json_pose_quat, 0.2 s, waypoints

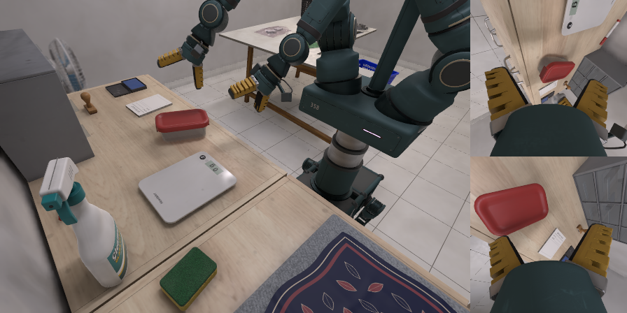R 580 -373 193, 56 -19 -81, 72 -38 59, 87. L 470 -194 147, 54 -34 -77, 80 -7 59, 87. Camera 929 263 502, -52 -55 -66, -75 66 4
{"right": {"position": [0.580, -0.373, 0.193], "rotation": [0.242, 0.807, 0.502, 0.196], "gripper": 0.087}, "left": {"position": [0.470, -0.194, 0.147], "rotation": [0.324, 0.725, 0.599, 0.104], "gripper": 0.087}}

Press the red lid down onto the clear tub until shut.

{"right": {"position": [0.577, -0.373, 0.195], "rotation": [0.242, 0.807, 0.502, 0.195]}}
